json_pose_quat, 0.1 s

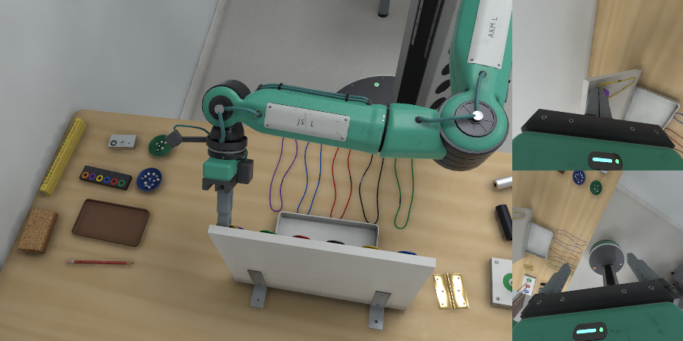R 567 42 493, 0 0 -100, 0 -100 0, 110. L 730 429 301, 42 54 -73, -45 -58 -68, 0. Camera 736 791 1065, -11 -48 -87, -89 43 -12
{"right": {"position": [0.567, 0.042, 0.493], "rotation": [0.001, 1.000, 0.000, -0.001], "gripper": 0.110}, "left": {"position": [0.730, 0.429, 0.301], "rotation": [0.347, -0.880, 0.302, -0.117], "gripper": 0.000}}

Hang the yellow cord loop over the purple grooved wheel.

{"right": {"rotation": [0.000, 1.000, 0.000, 0.000]}, "left": {"position": [0.733, 0.426, 0.297], "rotation": [0.348, -0.880, 0.302, -0.118]}}
